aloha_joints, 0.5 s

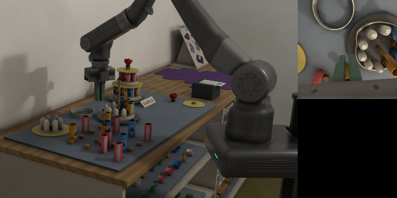R joints 33 56 66 0 58 30, 534 -385 106, 0 1 -100, -89 -46 0, 6. Torso joints 474. Base. Camera 524 1281 595, -11 -95 -28, -99 9 5
[0.577, 0.979, 1.155, 0.005, 1.009, 0.516, 0.06, 0.474, 0.000, 0.000, 0.000]

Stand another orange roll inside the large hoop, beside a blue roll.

[0.523, 0.940, 1.192, -0.026, 1.113, -0.185, 0.32, 0.474, 0.000, 0.000, 0.000]
